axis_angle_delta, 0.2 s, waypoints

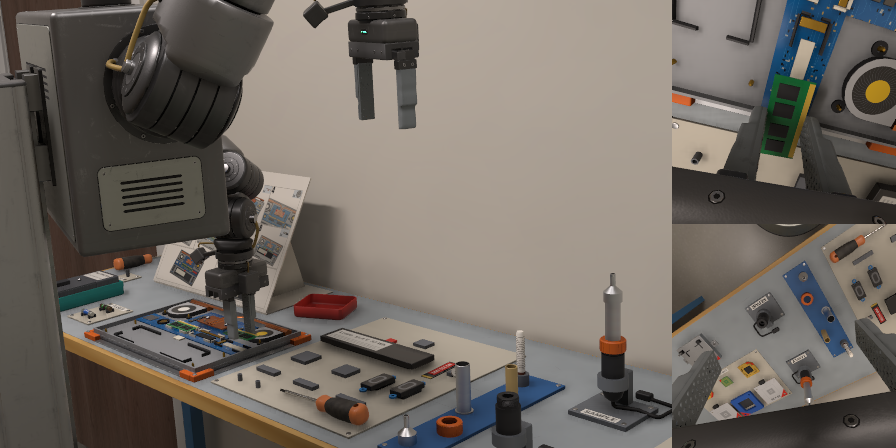R 369 -114 1291, 0 0 -100, 0 100 0, 110. L 305 416 857, 0 -1 -100, 93 38 0, 29. Base. Camera -189 -1300 1457, 36 90 -23, 92 -39 -6

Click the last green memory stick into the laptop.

left position: -1.5 5.6 0.0; rotation: 0.05 -0.31 -0.95 1.1; gripper: 0.0
base: 0.0 0.0 0.0
